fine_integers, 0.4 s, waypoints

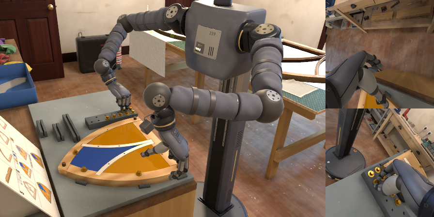R 327 -295 63, -1 3 -100, -31 95 3, 1, tips 15 35 124, 16 57 125, 6 44 67, -9 40 59, -21 40 54. L 585 290 201, 18 -29 -94, 49 -80 34, 84, tips 3 26 116, 21 -73 126, 2 -74 126, -10 -40 67, -22 -39 60. Base. Camera 1041 787 761, -59 -66 -47, -76 65 3
32734,-29467,6333,4962,-30983,-501,68,1512,3467,12449,1596,5685,12519,639,4386,6677,-948,4041,5886,-2114,3965,5356,58454,28986,20059,26985,7639,1372,8396,333,2559,11555,2097,-7298,12560,230,-7377,12623,-982,-4016,6657,-2167,-3929,5960,0,0,0

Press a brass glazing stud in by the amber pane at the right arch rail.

32832,-29473,6733,4944,-30974,-555,0,1612,4370,12149,1693,4899,12226,643,4495,6350,-1049,4210,5582,-2130,4126,5071,58503,28999,20061,26988,7641,1365,8341,263,2541,11510,2094,-7281,12557,232,-7360,12618,-987,-4056,6635,-2121,-3923,5890,1,-2,-1
